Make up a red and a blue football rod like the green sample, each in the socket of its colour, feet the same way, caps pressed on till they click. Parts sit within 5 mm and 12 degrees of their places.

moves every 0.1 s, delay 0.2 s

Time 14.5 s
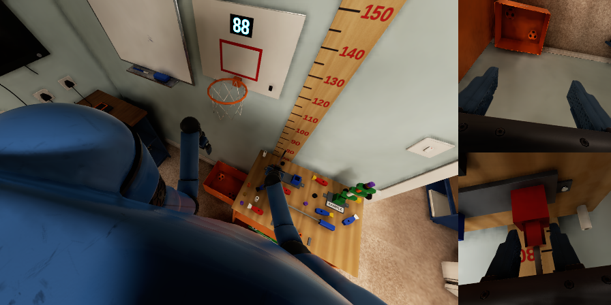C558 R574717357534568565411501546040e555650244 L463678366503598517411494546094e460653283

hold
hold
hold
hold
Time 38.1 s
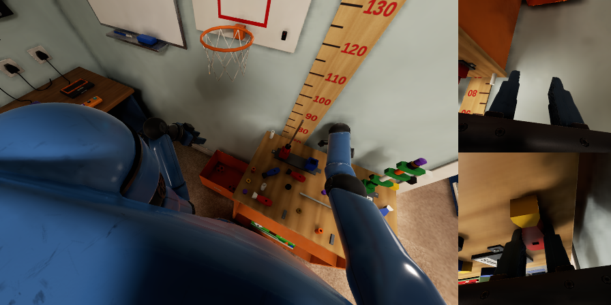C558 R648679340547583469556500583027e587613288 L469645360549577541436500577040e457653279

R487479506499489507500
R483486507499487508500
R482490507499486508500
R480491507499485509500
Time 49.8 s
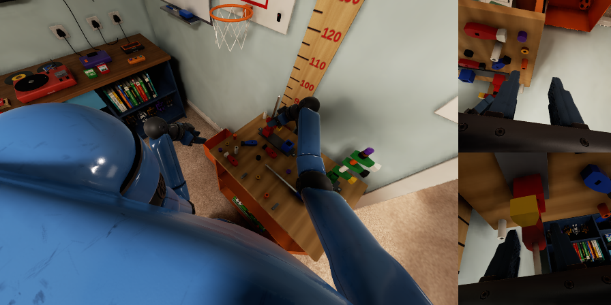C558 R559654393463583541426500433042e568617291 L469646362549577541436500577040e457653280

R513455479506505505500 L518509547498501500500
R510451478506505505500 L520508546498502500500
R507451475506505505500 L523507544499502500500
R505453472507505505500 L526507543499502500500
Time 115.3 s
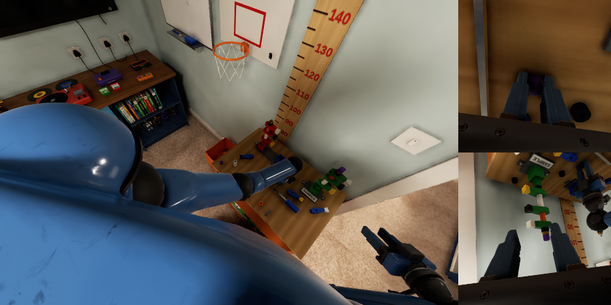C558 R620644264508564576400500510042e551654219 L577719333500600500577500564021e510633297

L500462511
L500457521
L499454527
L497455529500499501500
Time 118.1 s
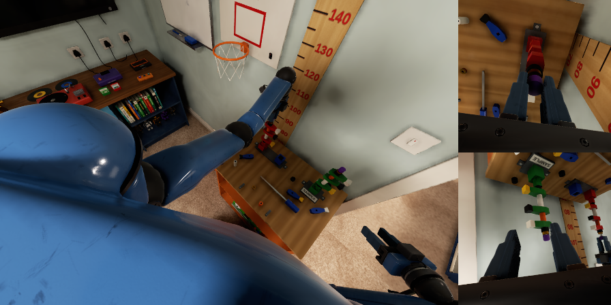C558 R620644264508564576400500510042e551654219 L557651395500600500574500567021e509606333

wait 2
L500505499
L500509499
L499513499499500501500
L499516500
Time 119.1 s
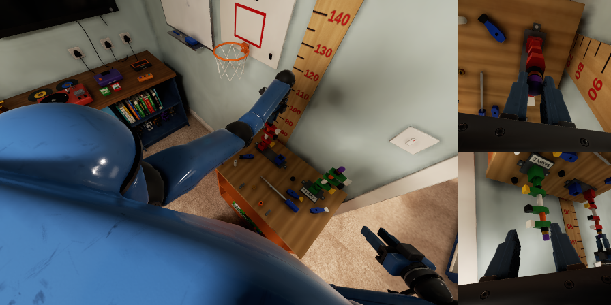C558 R620644265508564577400500510042e552654220 L558653396500600501574499567021e510605334

L499508500
L499501500
L500497501
L500494500
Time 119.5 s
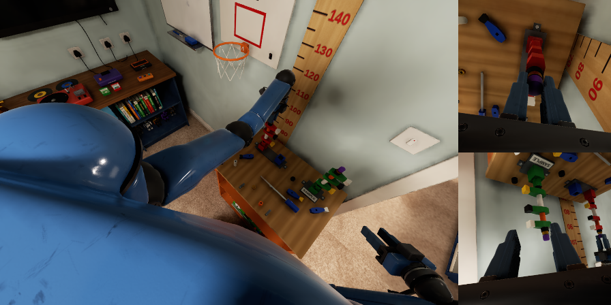C558 R620644264508564577400500510042e552654220 L558653396500600500574500567021e509605334

L499493499
hold
L500497499
hold
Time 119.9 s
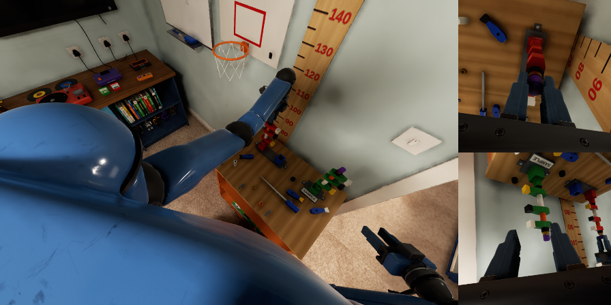C558 R620644264508564576400500510042e551654218 L557651395499600500574501567021e509605332

hold
L500502500
L500504500500500500515
L499503499
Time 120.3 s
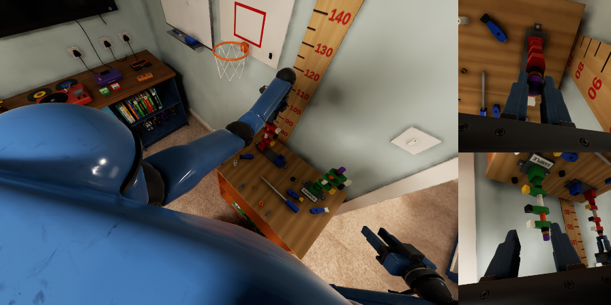C558 R620644264508564576400500510042e551654219 L557651395499600500574501567021e509605333

hold
hold
hold
hold
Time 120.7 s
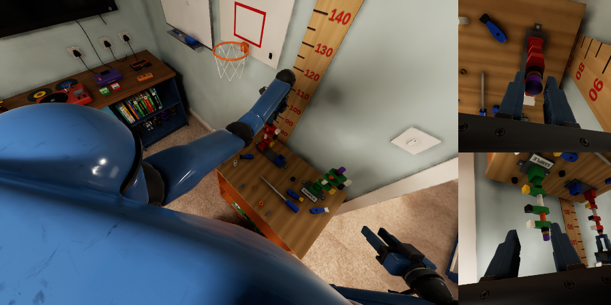C558 R620644264508564576400500510042e551654219 L557652395500600500574500567035e509606333

hold
L500500500
hold
hold
R500510506496498502506 L492496510
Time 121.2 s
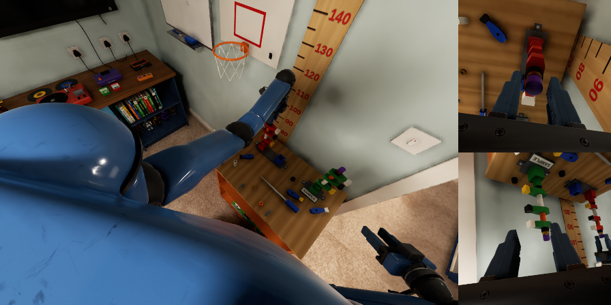C558 R620644264508564576400500510042e551654219 L557653395499600500574501567036e509606333

R500521514492496504500 L481493519
R499529520489493504500 L469501521500495499500
R497534524487492504500 L461514517500489498500
R494536525485491504500 L456522511500485498500
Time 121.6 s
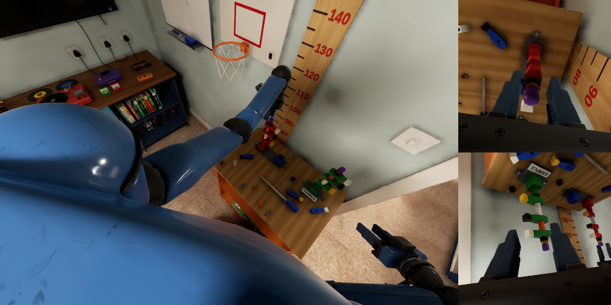C558 R620650268502570571400497506048e553654219 L552651400500600500574500568036e507604335

R492534523485491503500 L454525506500484498500
R490532521485491501500 L453526501500483498500
R489531521485491500500 L453526497500483498500
R487529520485491500500 L453525493500483498500
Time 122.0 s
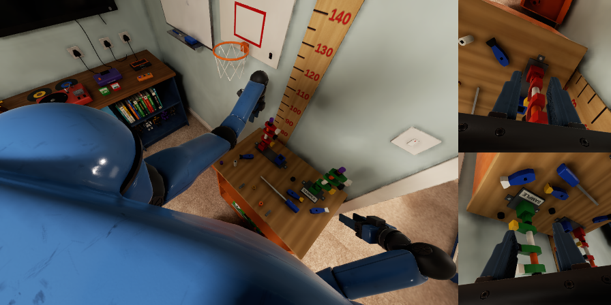C558 R618666279489584553401492493048e558654220 L532661404503600500556498583036e496614335

R485527519485491499500 L453524490500483498500
R484526517486491497500 L454522487499482498500
R484524516486490496500 L454521483499482499500
R483522515486490496500 L454519479500482499500
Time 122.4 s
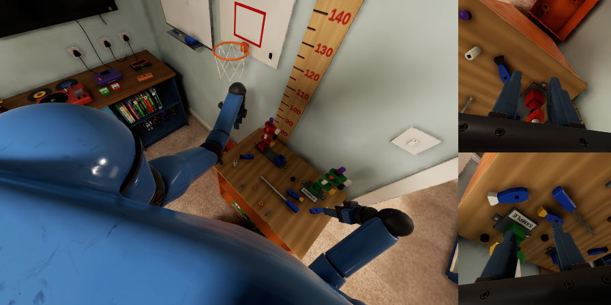C558 R611679288484594530402490481048e562654224 L511672401506600501533497594036e482629328

R483521514487490495500 L455518476500482498500
R483519512487490494500 L457516473500482498500
R482517512487490494500 L459514471499482498500
R482515511488490493500 L461512468499482498500
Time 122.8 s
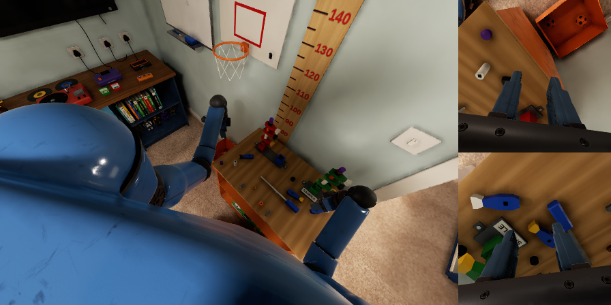C558 R604689294489599507406492468048e563653228 L491680391509600503505496600036e471640316

R481514510489489492500 L463510465500481498500
R481513510489489492500 L466507462500481498500
R481512509489489492500 L468504460499482498500
R482510508490489491500 L471502458499482498500
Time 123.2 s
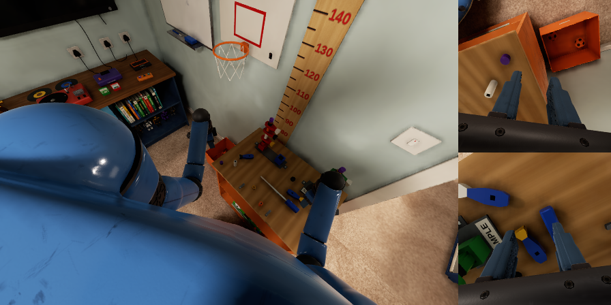C558 R596696299501599488411495454048e563652234 L474685376511599506476497597036e463649299

R482509508491489490500 L474501458500482498500
R482509506492490491500 L479499459500483498500
R484508504493491492500 L483497461499484498500
R488507502494494494500 L487496468499487498500
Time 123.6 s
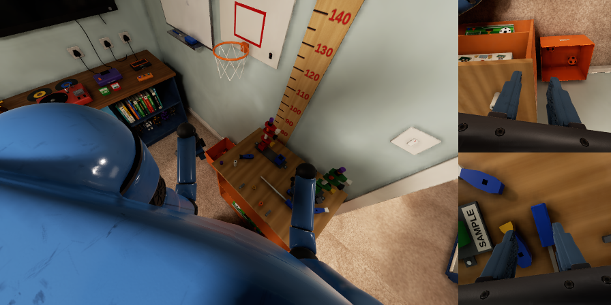C558 R588701303518595474420499440048e560651239 L462686358513599509450498587036e459653280

R492507500495496496500 L492496477500491499500
R496504499 L496497488500495499500
hold
R500500500
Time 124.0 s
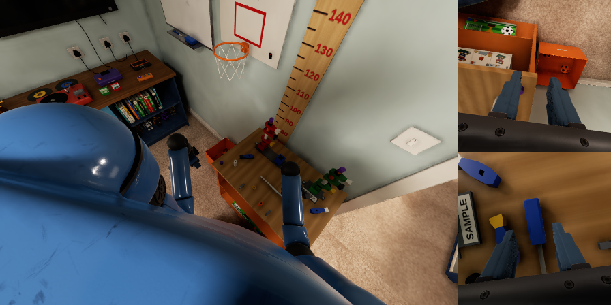C558 R583704303529590468425500434048e558651243 L457684346513598512436500577036e460654266

hold
hold
hold
R500515500
R500529501
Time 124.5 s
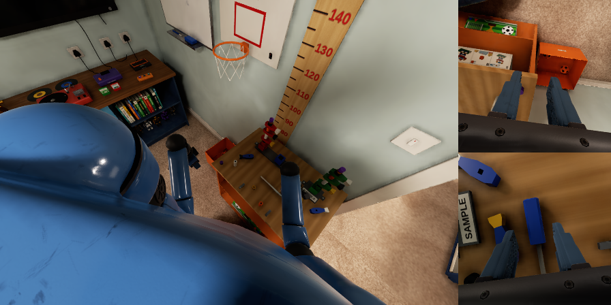C558 R583704303528590468425500434048e558651242 L457684345514598511435500576036e461654265

R500530501
R500522500
R500512500
hold
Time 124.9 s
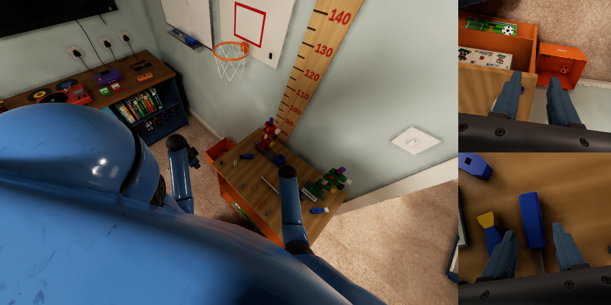C558 R583714304528590468425500434048e558651243 L457684345514598511435500576036e460654265

hold
R500499499500500500460
R500500499500500500460
R500500500500500500460
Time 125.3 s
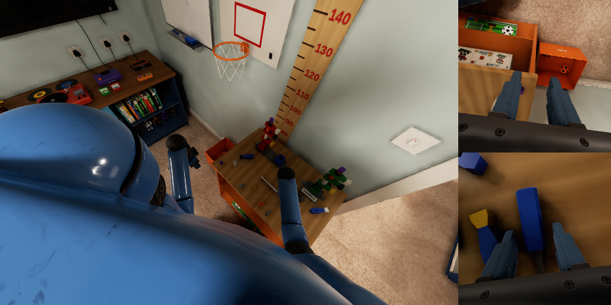C558 R583717304528591468425500434048e558650244 L457684346514598511435500576036e461654265

R500500500500500500460
R500499500500500500468
hold
hold
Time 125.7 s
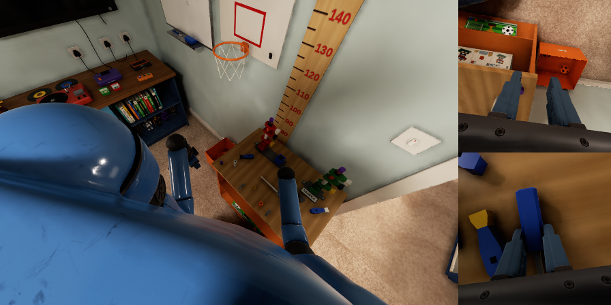C558 R583717303528590468425500434025e558650244 L457684345514598511435500576036e460654265

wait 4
R500486500
R500474501501501500500
R501475506503504496500
R503481510506507492500
R503488515509509490500
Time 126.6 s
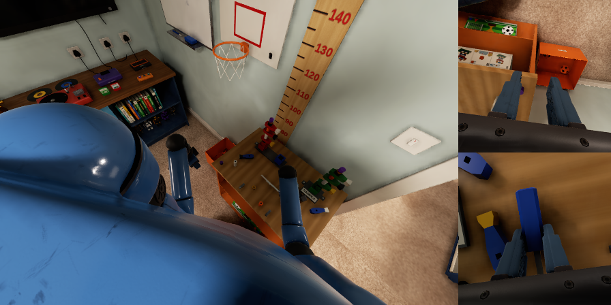C558 R583711304528591469425501434025e558651243 L457684345514598511435500576036e460654265

R503494517510511490500
R503497517510511490500
R503497517511510490500
R503497517512510490500
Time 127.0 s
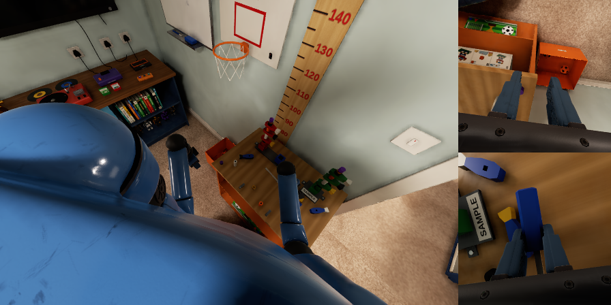C558 R584706310537590475418519446025e557650244 L457684345514598511435500576036e460654265

R502496518513510491500
R501496518513510492500
R501496518513510492500
R501496519514509492500
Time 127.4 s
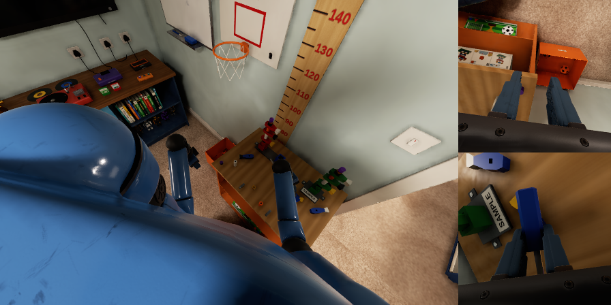C558 R585705317546587485415539465025e556650246 L457684345514598511435500576036e460654265

R500495519514509493500
R500494519515509493500
R500493519515508493500
R499494519515508494500
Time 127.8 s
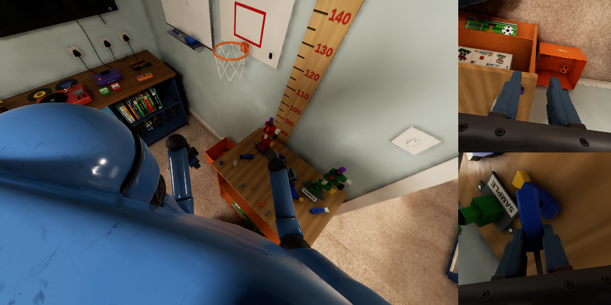C558 R585703326555583495417554487025e555649249 L457684345514598511435500576036e460654265

R499494519516508495500
R499493519517507496500
R499492519517506496500
R499492519517506497500
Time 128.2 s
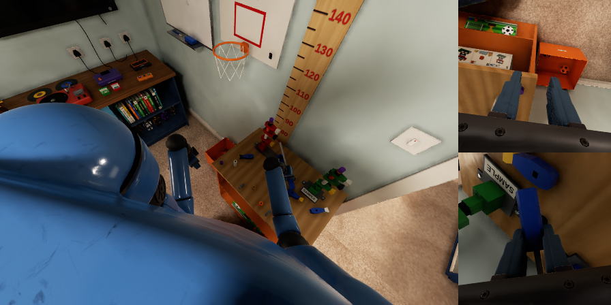C558 R585700334562578507422562512025e553648251 L457684345514598511435500576036e460654265

R499491520517506498500
R499490520517506498500
R499491519517505498500
R499491519518505499500
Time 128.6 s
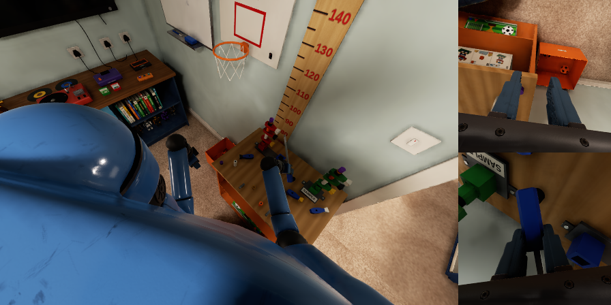C558 R585697343567571520427559535025e552648252 L457684345514598511435500576036e460654265

R499490519518504500500
R499489519518503500500
R498490518518503501500
R498490518518503502500
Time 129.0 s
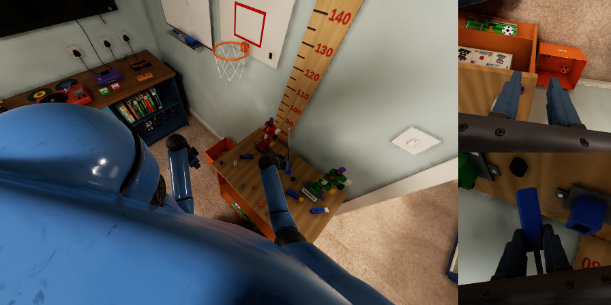C558 R585693352570563533431547555025e552647253 L457684345514598511435500576036e460654265

R498489519518502502500
R497490519518502502500
R496492518518501503500
R495494516517500504500
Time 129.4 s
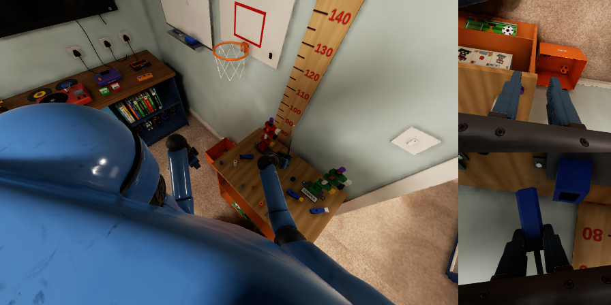C558 R584689360570554546433528569025e551647254 L457684345514598511435500576036e460654265

R494497515515500504500
R495502511511500503500
R497506507507500502500
R499505503
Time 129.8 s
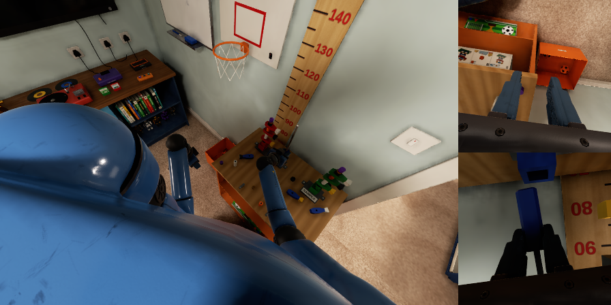C558 R582686368568545558433506574025e551646256 L457684345514598511435500576036e460654265

hold
hold
hold
hold
hold
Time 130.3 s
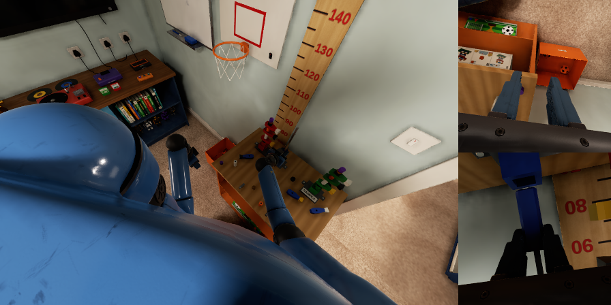C558 R581688370567543560433500574025e551646257 L457684345514598511435500576036e460654265

R500499499
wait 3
R500504500501499500500
R500508501
R500512500
R499512500
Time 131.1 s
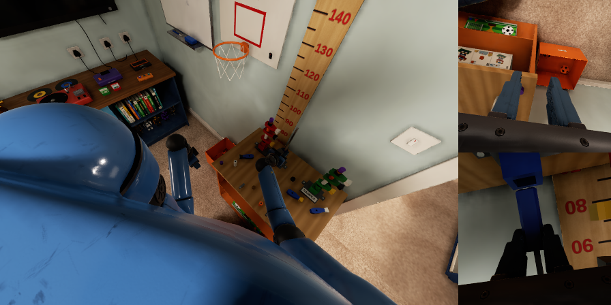C558 R581689369567542561433500574025e551646256 L457684345514598511435500576036e460654265

R499508499
hold
hold
hold
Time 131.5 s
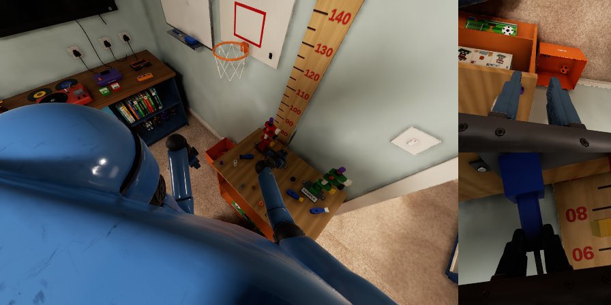C558 R581694369567542561433499574025e551645258 L457684345514598511435500576036e460654265

R500507500
R500515500
R500517500
R500515500500500500515
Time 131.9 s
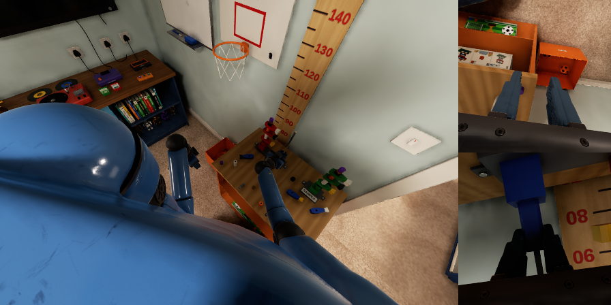C558 R581696370567542561433500574025e551645258 L457684345514598511435500576036e460654265

R500510500
R499506500
hold
hold
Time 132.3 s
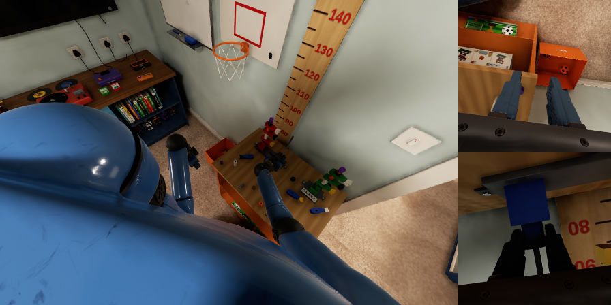C558 R581702370567542561433500574037e550643261 L457684345514598511435500576036e460654265

hold
R501500499
hold
hold
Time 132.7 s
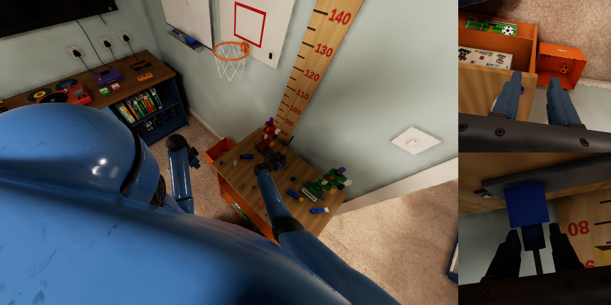C558 R581702370567542561433499574040e550643262 L457684345514598511435500576036e460654265

hold
hold
hold
hold
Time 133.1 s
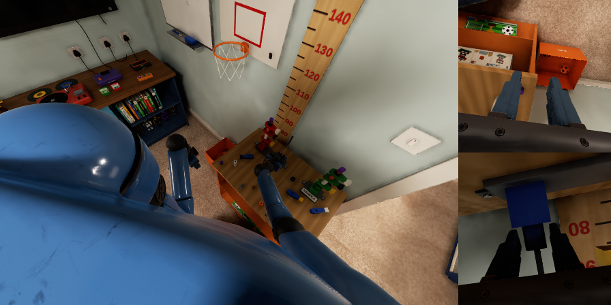C558 R581702369567542561433500574040e550643262 L457684345514598511435500576036e460654265

hold
R491493492
R483485485
R485472484497503499500
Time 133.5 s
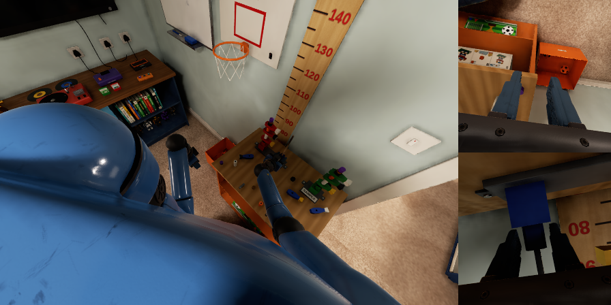C558 R581702369567542561433500574040e550643262 L457684345514598511435500576036e460654265

R491460487494506499508
R498453491491507500500
R503450494487507501500
R505452494485505504500
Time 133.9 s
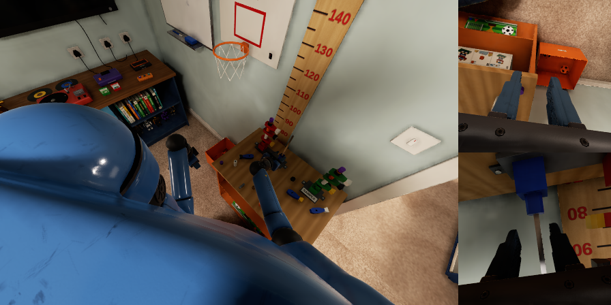C558 R575688363570545555437505577042e549647254 L457684346514598511435500576036e461654265

R505457491484502506500
R511466489483500508500
R518473488484498510500
R526479487485496511500
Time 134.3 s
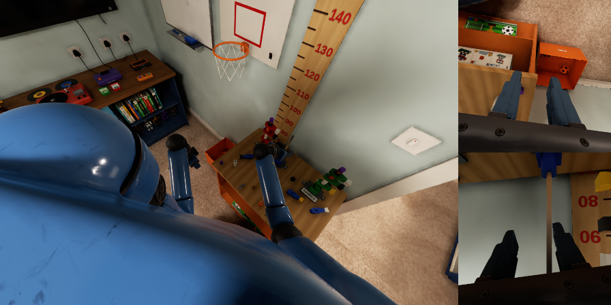C558 R577669359569561540439518578048e549645257 L457684345514598511435500576036e461654265

R533484486487495511500
R539487484489494512500
R543487483490493512500
R545487481492492511500
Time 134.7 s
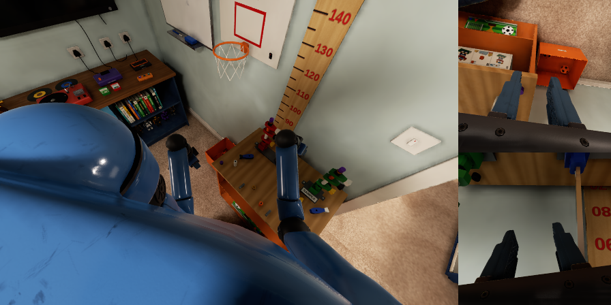C558 R589660353555579529431523569048e555643261 L457684345514598511435500576036e461654265

R545489480495492510500
R545490478497492509500
R545490477499492508500
R544491475500491507500
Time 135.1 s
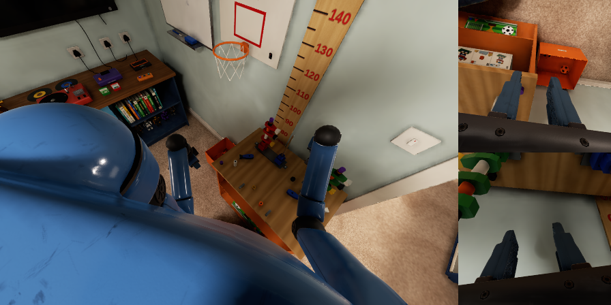C558 R609655345537589526420517557048e566642263 L457684345514598511435500576036e460654265

R543491474501490506500
R542492472502489505500
R541494471503488505500
R538498472505485504500
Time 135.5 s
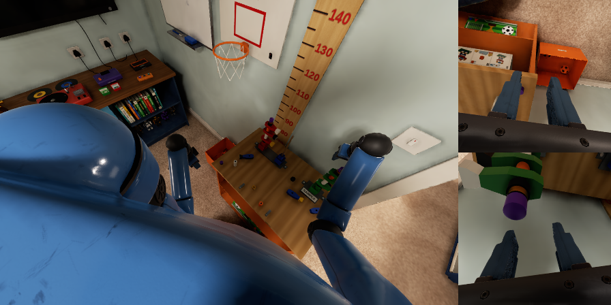C558 R628651334523592531411508544048e578641259 L457684345514598511435500576036e460654265

R534502475506484502500
R529507481507484501500
R523512486508484501500
R518518493510484500500
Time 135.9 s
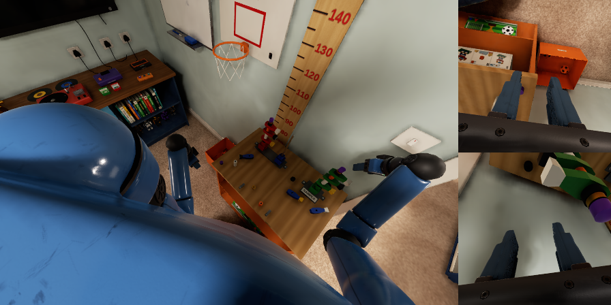C558 R645651322510590542403500523048e589641252 L457684346514598511435500576036e460654265

R513524499511485500500
R506534506511486500500
R501542512511487500500
R496547514511490501500
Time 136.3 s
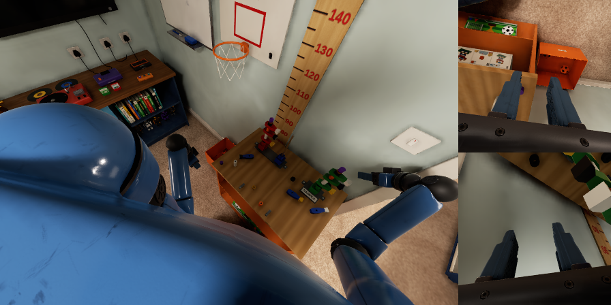C558 R652660320497583556400497499048e593642245 L457684346514598511435500576036e460654265

R493550514510493501500
R491551511509495500500
R491550508508497500500
R491548504507499499500
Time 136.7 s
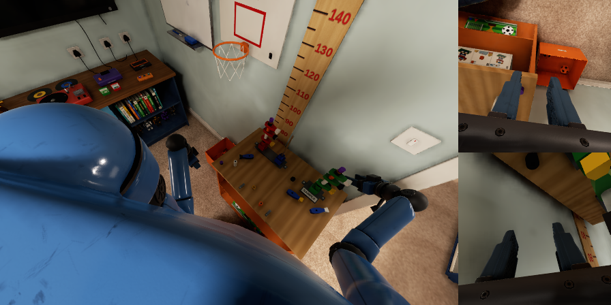C558 R650682326487573568401497484048e591643242 L457684345514598511435500576036e460654265

R492543501505501499500
R494534499
R496523499501501500500
R498512500
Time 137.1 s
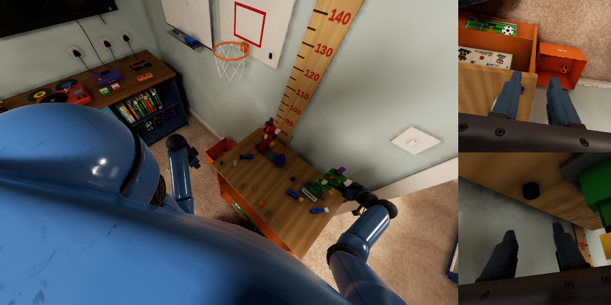C558 R647701327487566574402499483048e589644241 L457684345514598511435500576036e460654265

hold
hold
hold
hold
R500504503497496499500
